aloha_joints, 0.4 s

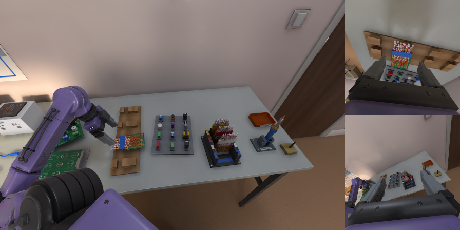R joints 152 96 78 135 -42 -68 -136, 384 -205 445, 65 68 -35, 61 -74 -30, 94. L joints 136 139 66 130 -48 -131 1, 286 472 103, 25 -24 -94, 71 70 1, 85. Torso joints 692. Base. Head 35 46. Camera 115 46 609, 57 40 -72, 57 -82 0
[2.381, 2.430, 1.147, 2.262, -0.829, -2.292, 0.013, 0.90, 2.660, 1.670, 1.354, 2.361, -0.731, -1.182, -2.379, 1.00, 0.692, 0.000, 0.000, 0.000, 0.611, 0.802]

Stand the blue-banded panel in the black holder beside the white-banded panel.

[2.320, 2.461, 1.137, 2.260, -0.919, -2.172, -0.085, 0.90, 2.661, 1.671, 1.355, 2.362, -0.732, -1.183, -2.378, 1.00, 0.692, 0.000, 0.000, 0.000, 0.609, 0.803]
